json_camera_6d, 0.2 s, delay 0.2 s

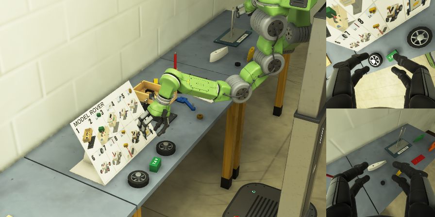R 463 -554 2661, -30 17 94, 92 -20 33, 54, tips 18 -35 146, 18 35 147, -18 35 147, -18 -36 147. L -53 94 1936, -34 82 47, 83 3 56, 55, tips 18 36 147, 18 -35 147, -18 -35 147, -18 35 147. Base. Camera 1293, 0 -85 -53
{"right": {"position": [0.463, -0.554, 2.661], "rotation": [-0.249, -0.964, 0.099, 0.923, -0.204, 0.327], "gripper": 0.054, "thumb": [0.018, -0.035, 0.146], "index": [0.018, 0.035, 0.147], "middle": [-0.018, 0.035, 0.147], "ring": [-0.018, -0.036, 0.147]}, "left": {"position": [-0.053, 0.094, 1.936], "rotation": [-0.446, -0.577, 0.684, 0.827, 0.026, 0.562], "gripper": 0.055, "thumb": [0.018, 0.036, 0.147], "index": [0.018, -0.035, 0.147], "middle": [-0.018, -0.035, 0.147], "ring": [-0.018, 0.035, 0.147]}, "base": [0.000, 0.000, 0.000]}

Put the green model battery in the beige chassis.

{"right": {"position": [0.462, -0.554, 2.660], "rotation": [-0.249, -0.963, 0.099, 0.923, -0.205, 0.326], "gripper": 0.054, "thumb": [0.018, -0.035, 0.146], "index": [0.018, 0.035, 0.147], "middle": [-0.018, 0.035, 0.147], "ring": [-0.018, -0.036, 0.147]}, "left": {"position": [-0.039, 0.168, 1.969], "rotation": [0.102, -0.512, 0.853, 0.990, 0.133, -0.038], "gripper": 0.055, "thumb": [0.018, 0.036, 0.147], "index": [0.018, -0.035, 0.147], "middle": [-0.018, -0.035, 0.147], "ring": [-0.018, 0.035, 0.147]}, "base": [0.000, 0.000, 0.000]}
